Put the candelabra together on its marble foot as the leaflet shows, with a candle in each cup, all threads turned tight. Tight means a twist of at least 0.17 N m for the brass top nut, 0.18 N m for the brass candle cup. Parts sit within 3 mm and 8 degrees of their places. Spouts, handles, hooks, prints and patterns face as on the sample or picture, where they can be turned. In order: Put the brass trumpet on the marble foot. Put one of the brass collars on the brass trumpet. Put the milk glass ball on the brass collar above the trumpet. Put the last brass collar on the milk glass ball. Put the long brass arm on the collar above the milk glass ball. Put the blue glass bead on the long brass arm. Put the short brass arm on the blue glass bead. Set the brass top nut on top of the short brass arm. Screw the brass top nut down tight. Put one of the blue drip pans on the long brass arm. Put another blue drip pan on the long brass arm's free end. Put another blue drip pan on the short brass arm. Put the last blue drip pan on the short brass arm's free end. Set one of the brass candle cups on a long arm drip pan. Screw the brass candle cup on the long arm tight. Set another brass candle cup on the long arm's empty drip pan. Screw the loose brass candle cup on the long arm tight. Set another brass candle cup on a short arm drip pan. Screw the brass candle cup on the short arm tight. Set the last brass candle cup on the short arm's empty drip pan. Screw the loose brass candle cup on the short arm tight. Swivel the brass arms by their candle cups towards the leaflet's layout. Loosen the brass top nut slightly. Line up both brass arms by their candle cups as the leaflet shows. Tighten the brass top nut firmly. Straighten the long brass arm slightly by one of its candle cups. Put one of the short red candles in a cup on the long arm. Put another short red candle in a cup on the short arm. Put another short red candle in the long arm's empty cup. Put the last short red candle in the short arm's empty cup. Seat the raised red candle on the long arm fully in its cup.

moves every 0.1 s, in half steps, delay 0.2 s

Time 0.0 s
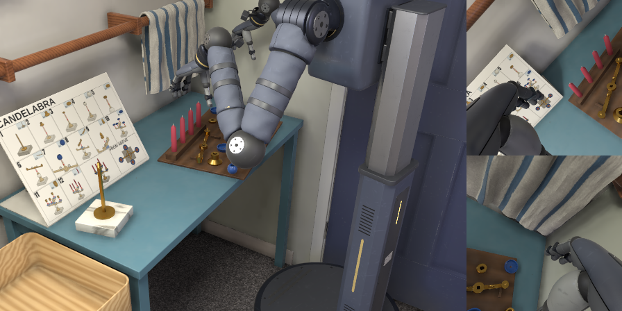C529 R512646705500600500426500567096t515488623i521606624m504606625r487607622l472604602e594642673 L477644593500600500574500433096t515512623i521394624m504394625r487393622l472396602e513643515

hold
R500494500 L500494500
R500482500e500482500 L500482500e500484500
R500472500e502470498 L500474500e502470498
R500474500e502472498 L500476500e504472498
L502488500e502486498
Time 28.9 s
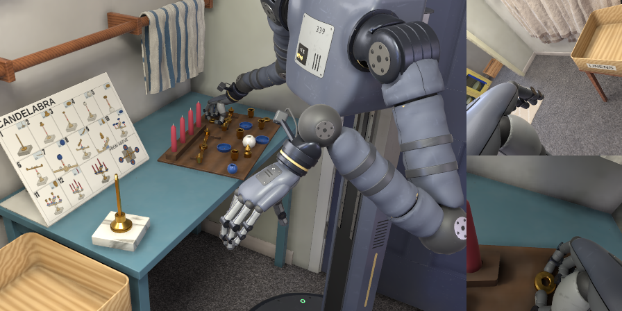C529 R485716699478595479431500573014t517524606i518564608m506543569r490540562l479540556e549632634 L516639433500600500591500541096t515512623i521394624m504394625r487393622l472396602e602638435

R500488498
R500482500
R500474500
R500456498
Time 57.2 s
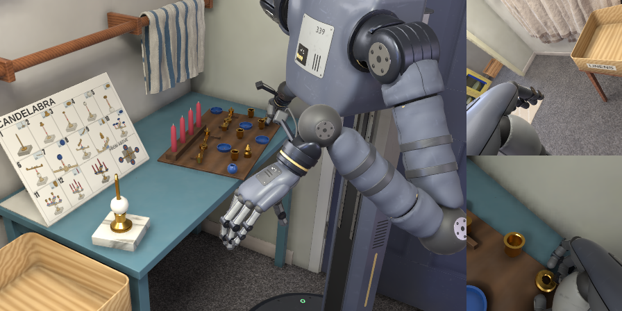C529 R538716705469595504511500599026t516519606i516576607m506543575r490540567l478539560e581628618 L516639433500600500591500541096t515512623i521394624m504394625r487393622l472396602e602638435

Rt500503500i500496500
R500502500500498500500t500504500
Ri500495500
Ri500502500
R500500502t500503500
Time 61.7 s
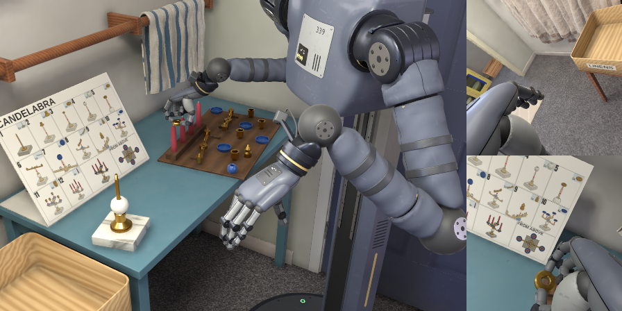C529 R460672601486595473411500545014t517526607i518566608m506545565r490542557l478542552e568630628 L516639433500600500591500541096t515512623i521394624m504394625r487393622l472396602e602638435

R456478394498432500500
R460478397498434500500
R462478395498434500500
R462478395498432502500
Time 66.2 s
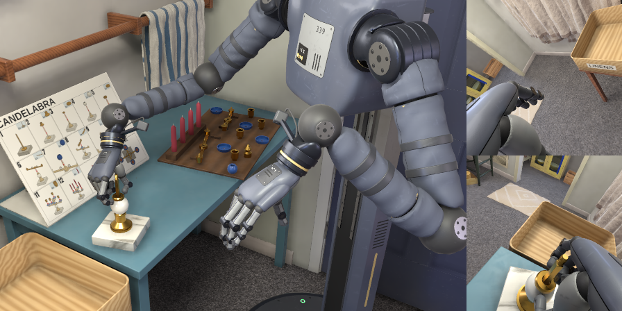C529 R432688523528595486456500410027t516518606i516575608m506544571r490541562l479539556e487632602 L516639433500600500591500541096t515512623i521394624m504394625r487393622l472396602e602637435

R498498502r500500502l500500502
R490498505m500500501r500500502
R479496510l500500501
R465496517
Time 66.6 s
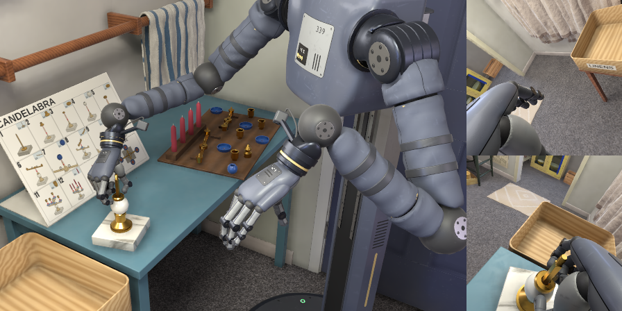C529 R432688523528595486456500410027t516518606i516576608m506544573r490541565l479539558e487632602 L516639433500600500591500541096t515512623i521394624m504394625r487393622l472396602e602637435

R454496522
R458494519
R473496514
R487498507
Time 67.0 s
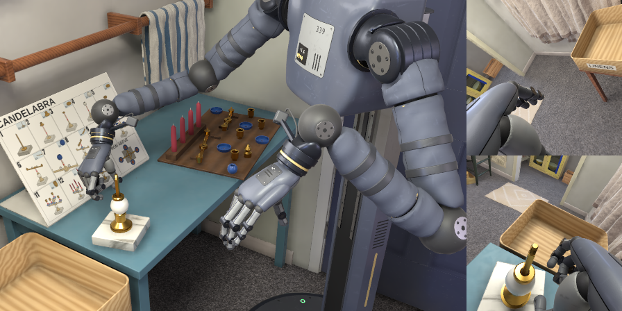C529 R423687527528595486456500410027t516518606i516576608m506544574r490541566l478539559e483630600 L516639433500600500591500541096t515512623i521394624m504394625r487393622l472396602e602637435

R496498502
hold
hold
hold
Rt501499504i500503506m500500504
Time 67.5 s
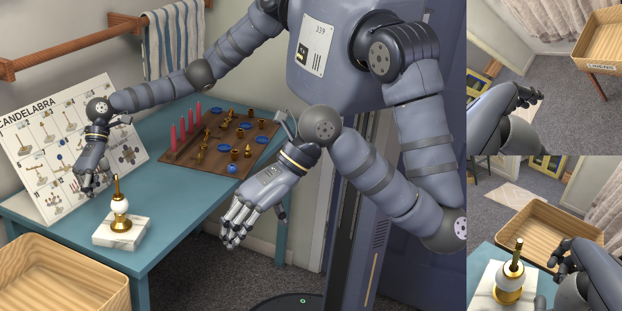C529 R421686528528595486456500410027t516518606i516576608m506544574r490541566l478539559e481629599 L516639433500600500591500541096t515512623i521394624m504394625r487393622l472396602e602637435

Rt502492512i501513514m499505522
Rt499482517i503523516m499528544
Rt497474512i505523509m500551543
Rt499480505i505512503m501554526
Rt500488499i505504500m502534506
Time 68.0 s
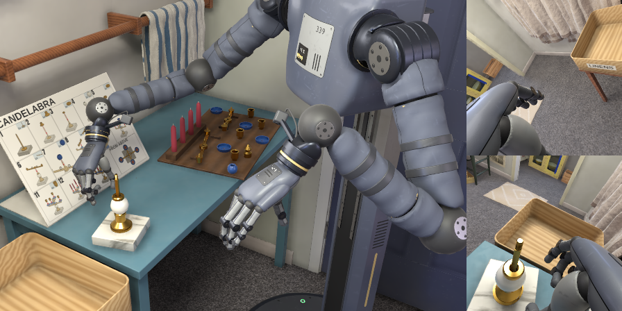C529 R421686528528595486456500410057t517505622i518596624m504558610r490541566l478539559e481629599 L516639433500600500591500541096t515512623i521394624m504394625r487393622l472396602e602637435

Ri503503500m501516500
Rt499498499
hold
Rm500501500
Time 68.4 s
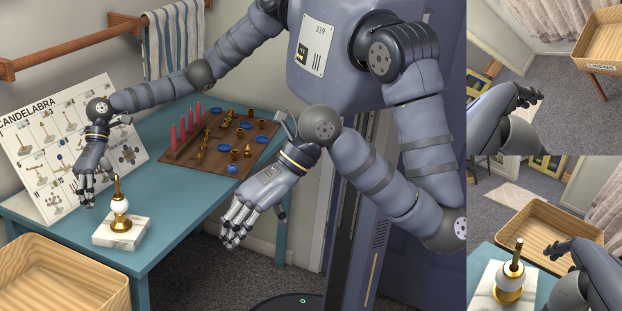C529 R421686528528595486456500410096t516489623i523605624m506604625r490541566l478539559e481629599 L516639433500600500591500541096t515512623i521394624m504394625r487393622l472396602e602637435

hold
R500498500t500510502i500492501m500495500
R500484504t500518502i500484501m500488500
R501468512i500486501m500488500
R507454539500504502500t500511500i500488500m500488500
R511448569500508502500t500511500i500488500m500488500
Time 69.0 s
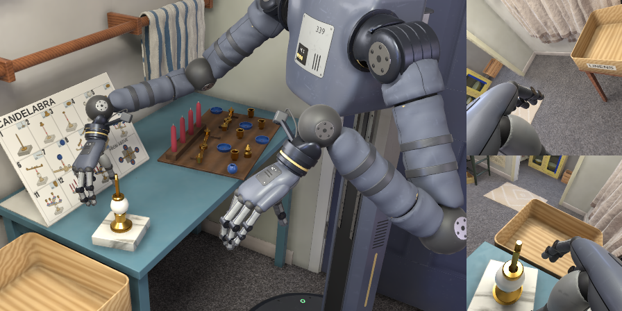C529 R420684529528595486456500410080t515501625i523593625m506597625r490541566l478539559e481628600 L516639433500600500591500541096t515512623i521394624m504394625r487393622l472396602e602637435

R516452602500510502500t500513500i500489500m500488500
R519464622502512500500t500511500i500490500m500488500
R520476632502512500500t500503500i500495500m500493500
R522482632502514502500t500502500i500496500m500495500
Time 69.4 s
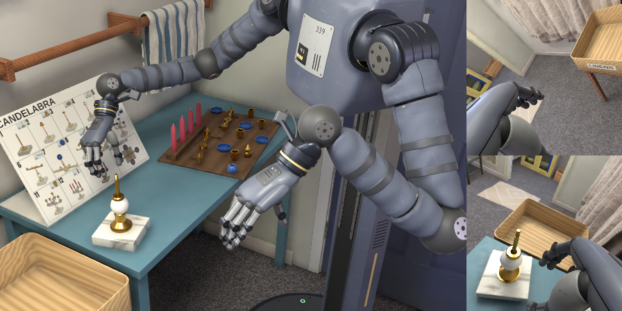C529 R423674543525596485451499413054t515513625i523581625m506584625r490541566l478539559e486625615 L516639433500600500591500541096t515512623i521394624m504394625r487393622l472396602e602637435

R528486631502518502500t500500499m500499500
R534488629502520502500t500506499i500496500m500497500r500500498l501501499e565436595
R537490613502520502500t500501500i500499500m500499500r500499500l501500500e559420587
R539492595504522502500t500505499i500498499m500497499r500500499l500500499e561434565
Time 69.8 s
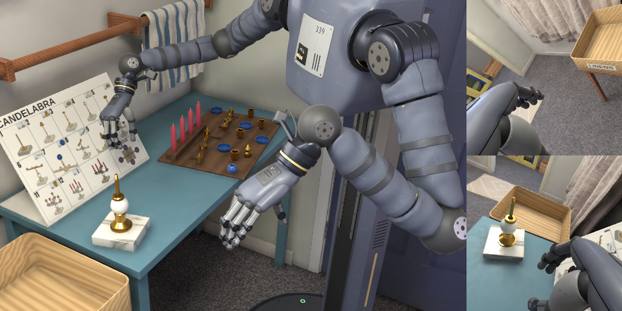C529 R429670576521596483440499420042t515518624i523574626m506576625r490541566l478539559e499616638 L516639433500600500591500541096t515512623i521394624m504394625r487393622l472396602e602637435

R541494586504524502500t500498500i500502500m500499500r500500501l500500501e581476542
R552494584506526502500e609520523
R561494591508532503500e623528512
R573492598508538503500
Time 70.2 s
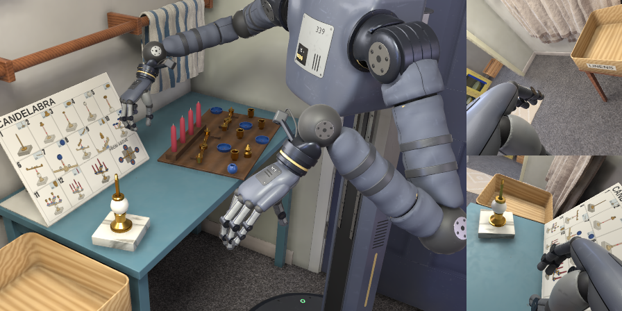C529 R437667597515597482427499432038t515521624i523573625m506574625r490540565l479539559e514604653 L516639433500600500591500541096t515512623i521394624m504394625r487393622l472396602e602638435

R586492601510546505500e649510492
R594496600512550505500e662540457
R601504596512554503500e657560422
R599530588512552499500e632562404
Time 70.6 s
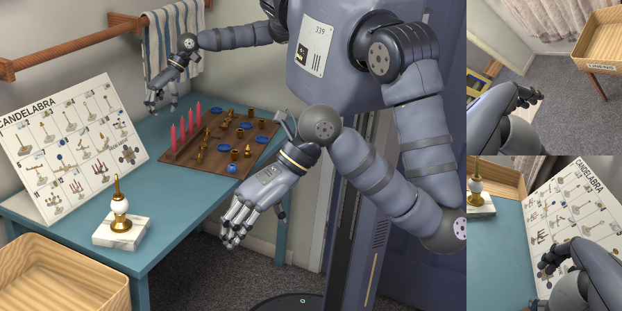C529 R451665615507598484412499453040t515519624i523574626m506574625r490540566l479539560e544608654 L516639433500600500591500541096t515512623i521394624m504394625r487393622l472396602e602638435

R590558579510548499500e603544410
R573590566508540499500
R556614551506530498500
R534616529504520498500
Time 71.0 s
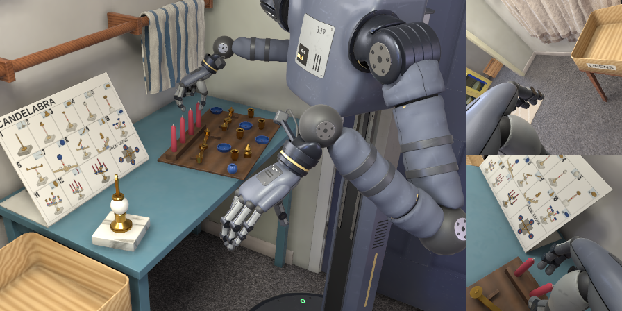C529 R471670635500600491401499490040t515519624i523574626m506574625r490540566l479539560e573619636 L516639433500600500591500541096t515512623i521394624m504394625r487393622l472396602e602638435

R519608514504510498500
R508582505
R504554502502502500500
R502528500
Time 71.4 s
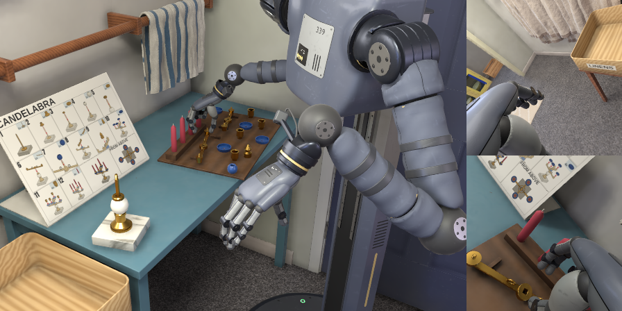C529 R480697643500600494400500506040t515519624i523574626m506574625r490540566l479539560e577626625 L516639433500600500591500541096t515512623i521394624m504394625r487393622l472396602e602638435

hold
hold
hold
hold
R500512500
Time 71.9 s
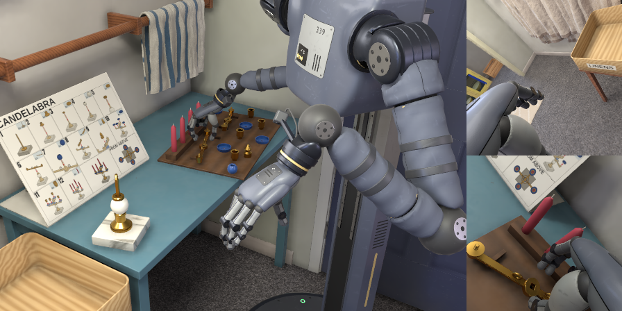C529 R480702643499600495400500507040t515519624i523574626m506574625r490540566l479539560e576628624 L516639433500600500591500541096t515512623i521394624m504394625r487393622l472396602e602638435

R500524500498500498500
R498532502
R498534502
R500528500
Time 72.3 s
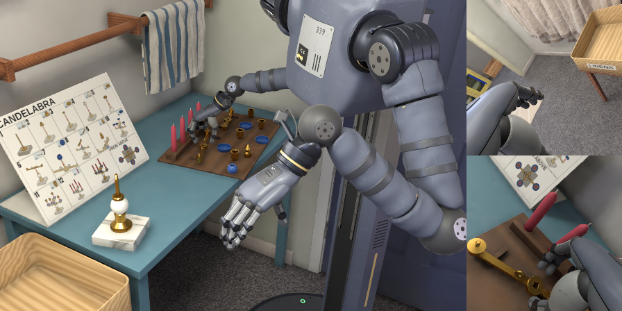C529 R480706643500600494400501507040t515519624i523574626m506574625r490540566l479539560e575629624 L516639433500600500591500541096t515512623i521394624m504394625r487393622l472396602e602638435

R502516500
R502508498
hold
hold
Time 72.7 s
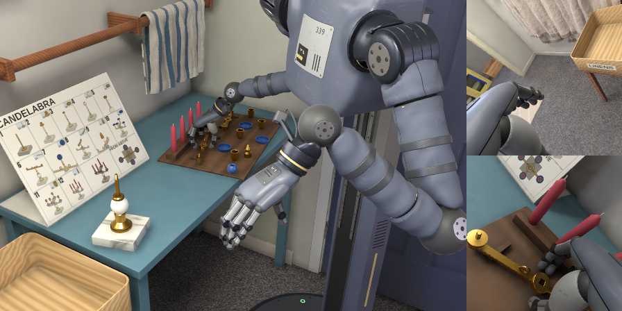C529 R480711644500600494400501507040t515519624i523574626m506574625r490540566l479539560e573631623 L516639433500600500591500541096t515512623i521394624m504394625r487393622l472396602e602638435

hold
R500500500500498500500t500504500i500495500m500495500
hold
Rt500504500i500495500m500495500
R500500500500502500500t500503500i500494500m500495500
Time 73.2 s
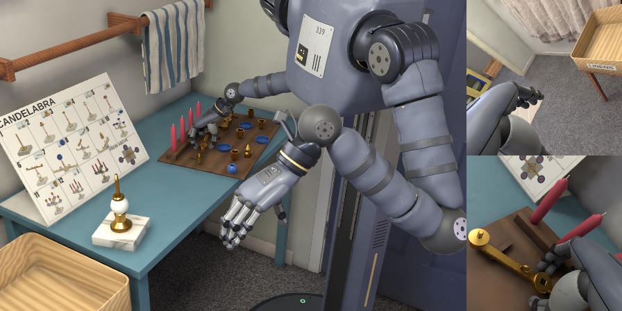C529 R480711643500600494400501506036t515521624i523572626m506572625r490540566l479539560e573631623 L516639433500600500591500541096t515512623i521394624m504394625r487393622l472396602e602638435

Rt500503500i500495500m500495500
R498500500500502500500t500503500i500494500m500495500
Rt500503500i500499500m500498500
R500500500500498500500t500504499i500497499m500498499
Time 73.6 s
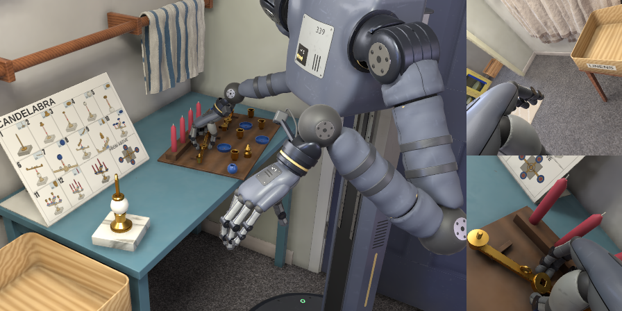C529 R480711643500600494400501507026t515525624i524566626m506566625r490540566l479539560e573631623 L516639433500600500591500541096t515512623i521394624m504394625r487393622l472396602e602638435

Rt501515496i499493497m500494497r500500498l500500498
R500500500500498500500t502525492i498487496m499489495r500500497l501500497
Rt503527491i498487496m499488495
R500498500500502500500i498486496m499487495r500500497l501501497
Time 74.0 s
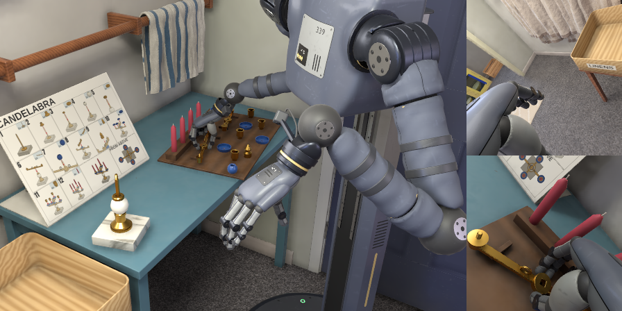C529 R480711643500600494400501507023t515526624i524564625m506564625r490540565l479539559e572631623 L516639433500600500591500541096t515512623i521394624m504394625r487393622l472396602e602638435

Rr500500497
R500498500500502502500l500500498
Rr500500497l500500498
R500498500500498500500
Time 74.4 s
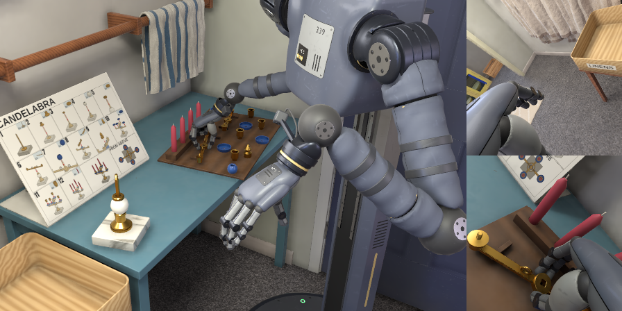C529 R480711643500600494400501507021t515527624i524563625m505564625r490540561l479540555e573631623 L516639433500600500591500541096t515512623i521394624m504394625r487393622l472396602e602638435

R500494500t502527491r500501497l500501498
R500488500
R500484500
R500482500t503526491i498486495r500501498l500501498
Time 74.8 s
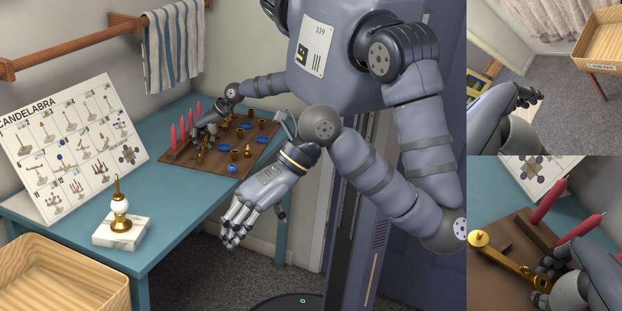C529 R480711643500600494400501507021t515527624i524563625m505564625r490541558l479540553e573631624 L516639434500600500591500541096t515512623i521394624m504394625r487393622l472396602e602638435

R500476500
R500464500e508496497
R500444500r499501499e516490497
R496422496e520482506
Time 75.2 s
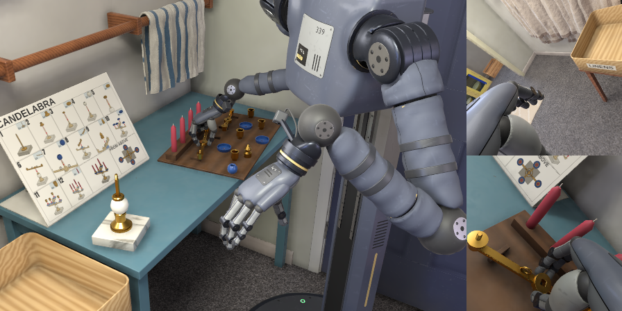C529 R480707643500600494400500507021t515527624i524563625m505564625r490542556l478542551e574630624 L516639434500600500591500541096t515512623i521394624m504394625r487393622l472396602e602638435

R489396487500502500500e517478511
R478380474
R462382453502502500500
R443398433502504500500
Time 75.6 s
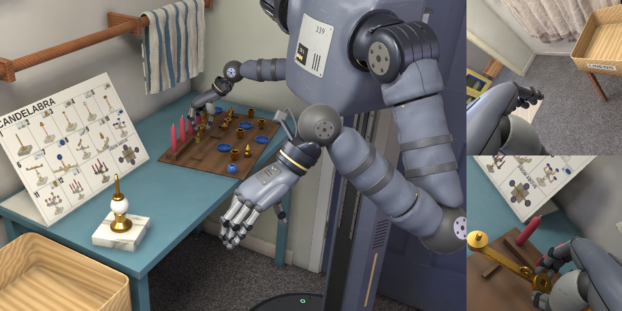C529 R478688641500600494400500508021t515527624i524563625m505564625r490543556l478542551e578626624 L516639434500600500591500541096t515512623i521394624m504394625r487393622l472396602e602638435

R428422418502506500500
R419446407502506498500
R416466399502506500500
R418480395502506500500
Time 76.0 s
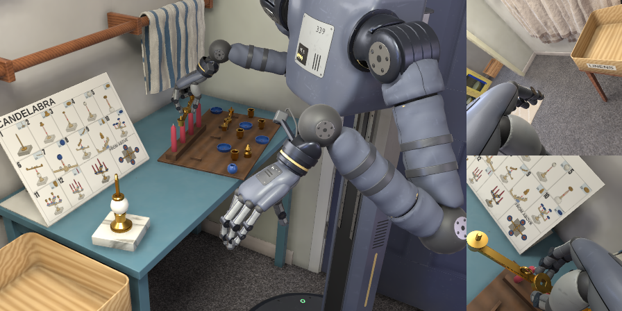C529 R467670629500600496401500510021t515527624i524563625m505564625r490543556l478542551e571630626 L516639433500600500591500541096t515512623i521394624m504394625r487393622l472396602e602638435

R427484388500506500500
R435484381500506500500
R446486375502504500500
R456486372502504500500
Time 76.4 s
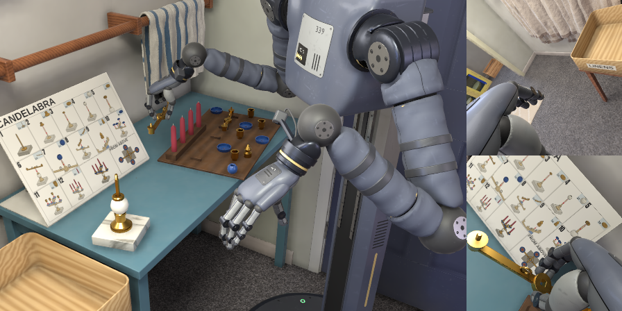C529 R449665606500600497401501515021t515527624i524563625m505564625r490543556l478542551e548641621 L515639434500600500591500541096t515512623i521394624m504394625r487393622l472396602e602638435

R464484371
R468484369500502500500
R474486368500502500500
R478486366500502502500e434502425
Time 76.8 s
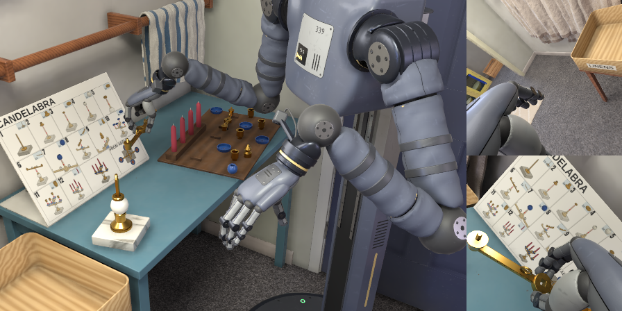C529 R438662574500600499402501519021t515527624i524563625m505564625r490543556l478542551e528648606 L515639433500600500591500541096t515512623i521394624m504394625r487393622l472396602e602638435

R483484364500502502500e424490446
R484484368500502500500e418480451
R489486383e428478450
R494488399e437476459
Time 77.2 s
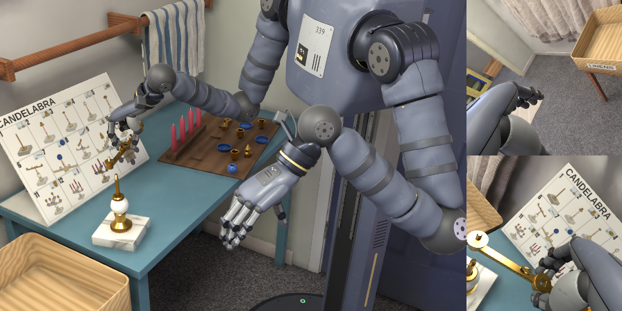C529 R433660548500600499402500521021t515527624i524563625m505564625r490543556l478542551e513649590 L516639433500600500591500541096t515512623i521394624m504394625r487393622l472396602e602638435

R498492428498500500500e450478476
R499494458e463482489
R499494482e480490496
R500494496500500500500e494496498
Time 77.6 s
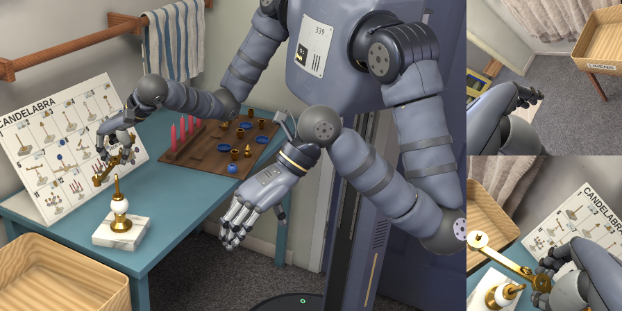C529 R431658526500600500402500521021t515527624i524563625m505564625r490543556l478542551e499644581 L515639433500600500591500541096t515512623i521394624m504394625r487393622l472396602e602638435

R502496500500500500500e500498500
hold
R502498500
R502508500500502500500
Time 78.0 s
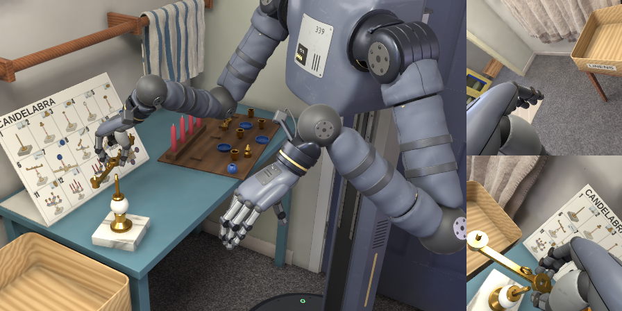C529 R431658523500600500402500522021t515527624i524563625m505564625r490543556l478542551e496642580 L515639433500600500591500541096t515512623i521394624m504394625r487393622l472396602e602638435

R502518498
R504524498500502498500
R502526498500504500500
R500522498
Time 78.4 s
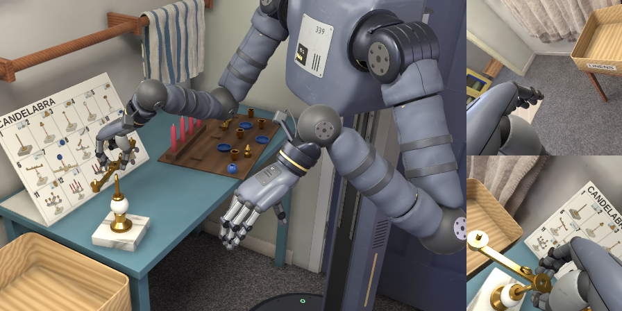C529 R431662523500600500403501523021t515527624i524563625m505564625r490543556l478542551e497643580 L515639433500600500591500541096t515512623i521394624m504394625r487393622l472396602e602638435

R502516500500500500500
R502512502
R502514500
R502512500
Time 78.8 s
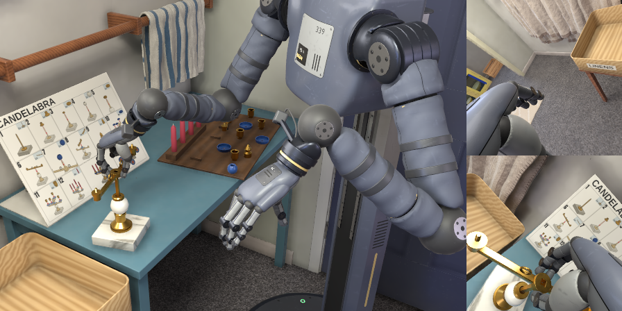C529 R431667523501600500403501524021t515527624i524563625m505564625r490543556l478542551e499644580 L515639433500600500591500541096t515512623i521394624m504394625r487393622l472396602e602638435

R502508500
R502504500
hold
hold
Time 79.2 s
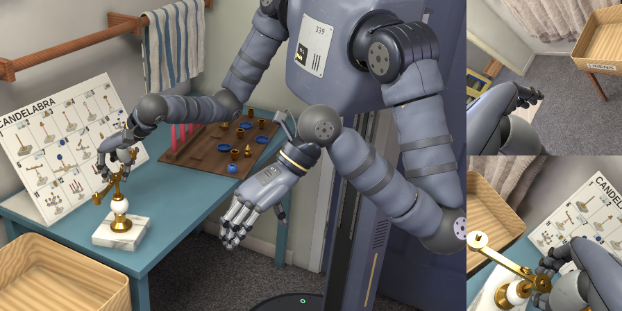C529 R431669523501600500403501524021t515527624i524563625m505564625r490543556l478542551e500644581 L516639433500600500591500541096t515512623i521394624m504394625r487393622l472396602e602638435

R500500500500498500500
R500500500500496500500
R500500500
R500500498500504500500
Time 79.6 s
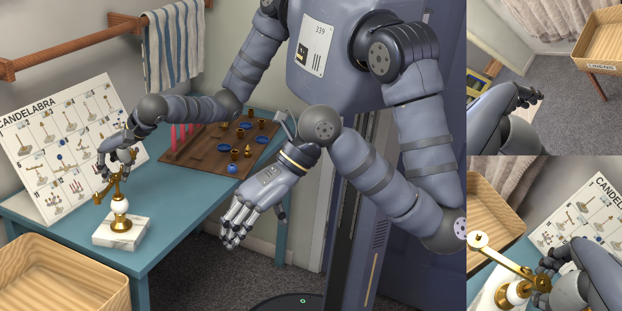C529 R431669523500600500403500523021t515527624i524563625m505564625r490543556l478542551e500644581 L516639433500600500591500541096t515512623i521394624m504394625r487393622l472396602e602638435

R500500498500508500500
R502500498500506500500
R502500500500500500500
R502500500500496500500
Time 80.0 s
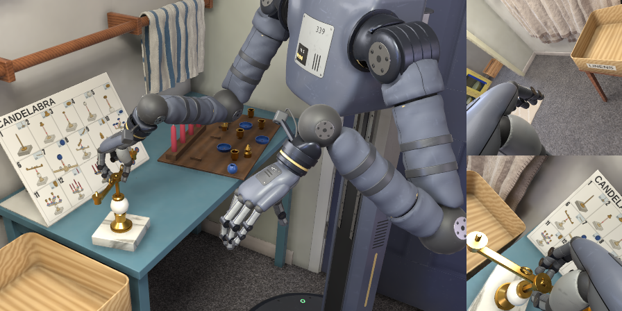C529 R431669523500600500403501526021t514528624i524563625m505564625r490543556l478542551e500644580 L516639433500600500591500541096t515512623i521394624m504394625r487393622l472396602e602638435

R502500500500494500500i497485495m501487495
R502500500500494500500
R502500502500498500500
R502500502500504500500
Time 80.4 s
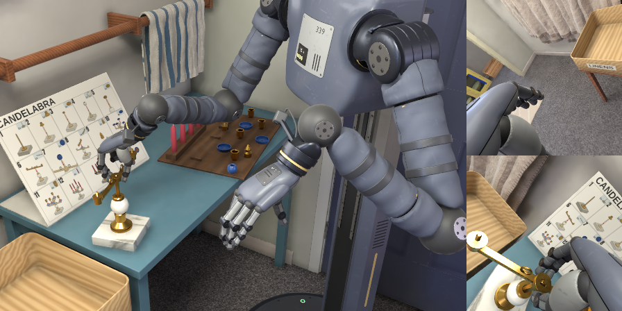C529 R432669523500600500403500523021t515527624i523563625m506564625r490543556l478542551e500644581 L516639433500600500591500541096t515512623i521394624m504394625r487393622l472396602e602638435

R502500500500506500500
R500500500500506500500
R500500500500502500500
R500500500500496500500
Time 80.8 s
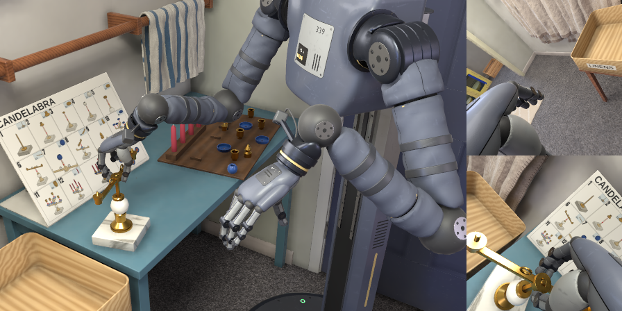C529 R432669523500600500403500525022t515527624i523564626m507564625r490543556l478542551e501644581 L516639433500600500591500541096t515512623i521394624m504394625r487393622l472396602e602638435

hold
hold
hold
R500500500500498500500
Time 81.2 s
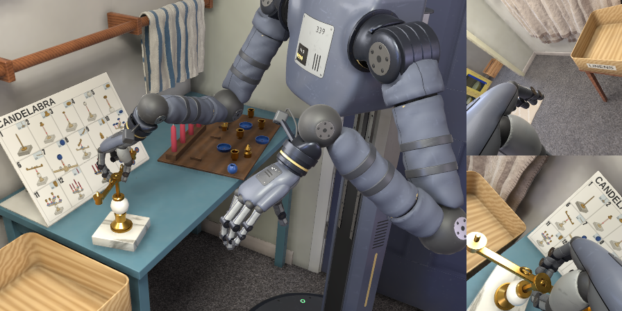C529 R432669523500600500403500524022t515527624i523563626m507564625r490543556l478542551e501644581 L516639433500600500591500541096t515512623i521394624m504394625r487393622l472396602e602638435

R498500498
R498500498500502500500e488496501
R500500498500508500500e486494501
Re492496499
R500500498500500498500
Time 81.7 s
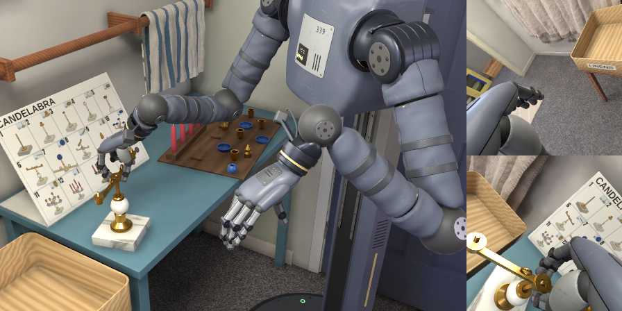C529 R432669523500600500403500524022t514527624i523563625m507564625r490543556l478542551e500644581 L516639433500600500591500541096t515512623i521394624m504394625r487393622l472396602e602638435

R502500498500492500500
R504500498500490500500
R504500500
hold
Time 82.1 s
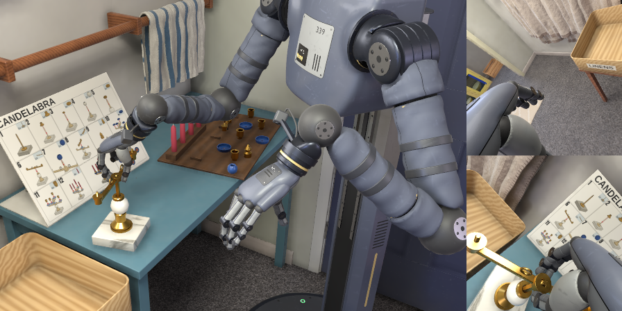C529 R432669523500600500403500524022t514527624i523563625m507564625r490543556l478542551e499644582 L516639433500600500591500541096t515512623i521394624m504394625r487393622l472396602e602638435

R502500502500506500500
R502500502500512500500t505526491m499486494
hold
R500500502500500500500
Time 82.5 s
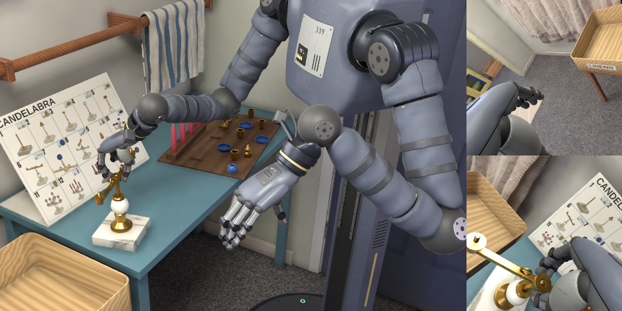C529 R432669523501600500403501522022t514527624i523563626m507564626r490543556l478542551e499644582 L515639433500600500591500541096t515512623i521394624m504394625r487393622l472396602e602638435

R498500500500492500500
R498500500500490500500
R500500500500496500500
R500502498500502500500
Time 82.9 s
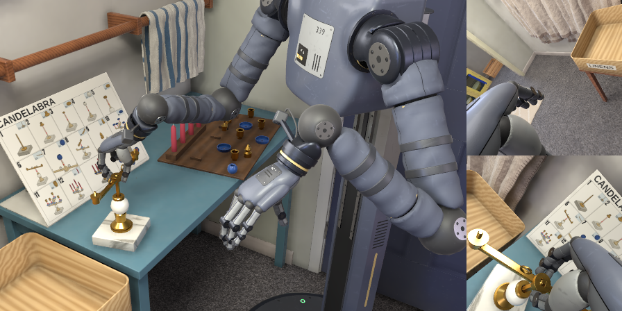C529 R432669523501600500403501524022t516527624i523563626m507564625r490543556l478542551e499644582 L516639433500600500591500541096t515512623i521394624m504394625r487393622l472396602e602638435

R500502498500504500500
Rt502527490i498486495m499488495
hold
hold
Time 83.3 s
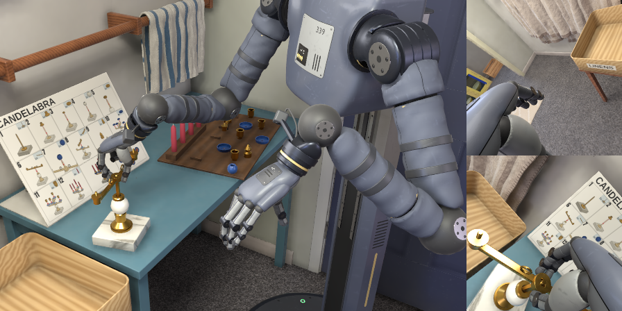C529 R432669523500600500403500524022t516527624i523563626m507564625r490543556l478542551e499644582 L516639433500600500591500541096t515512623i521394624m504394625r487393622l472396602e602638435

R498500500500502500500
R496500500500504500500
R496500498500506500500
R498496496500506500500
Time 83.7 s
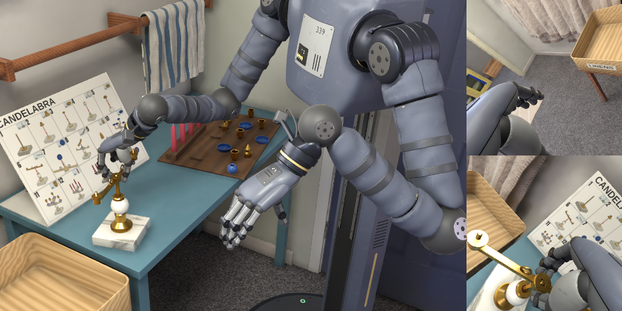C529 R432669523500600500403500524022t516527624i523563625m507564625r490543556l478542551e499644582 L516639433500600500591500541096t515512623i521394624m504394625r487393622l472396602e602638435

R502494496500498500500
R504494496500488500500
R504494496498486500500
R504494498
